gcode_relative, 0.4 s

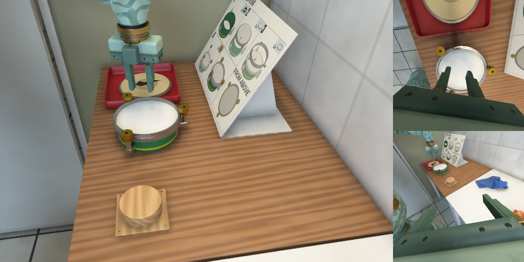R 361 -187 276, 35 81 -47, 94 -34 11, 110. L 424 518 124, 1 1 -100, 98 -18 1, 36. Base. Camera 570 -143 504, -1 79 -62, 100 2 0

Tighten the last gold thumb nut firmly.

T2 G91 G1 X49.7 Y-7.2 Z-3.4 A-0.6 B-0.2 C40.6 S36.3
